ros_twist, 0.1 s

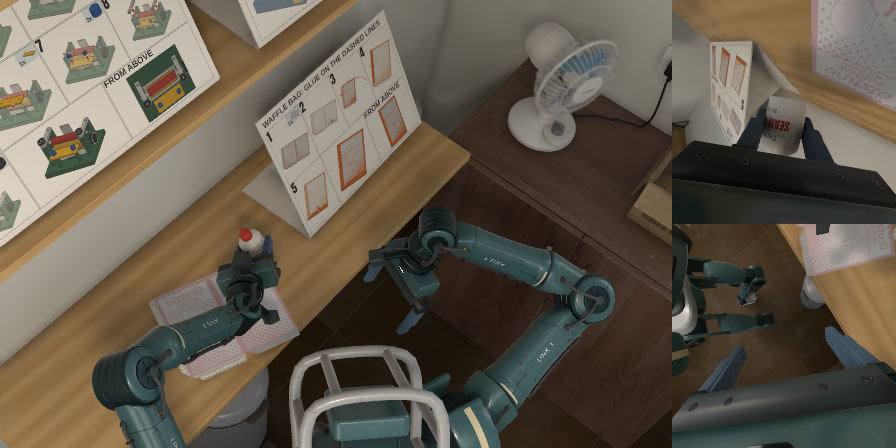R 312 -233 159, 0 34 -94, 100 0 0, 110. L 567 -87 88, 77 -52 -37, 38 84 -38, 47. Base. Camera -243 295 1551, 45 -32 -84, -48 -87 7

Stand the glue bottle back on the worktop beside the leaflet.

right_twist: {linear: {x: 0.000, y: 0.000, z: 0.000}, angular: {x: 0.00, y: 0.00, z: 0.00}}
right_gripper: {position: 0.110}
left_twist: {linear: {x: 0.009, y: -0.181, z: -0.059}, angular: {x: 0.82, y: -0.53, z: -0.59}}
left_gripper: {position: 0.037}
cmd_vel: {linear: {x: 0.000, y: 0.000}, angular: {z: 0.00}}
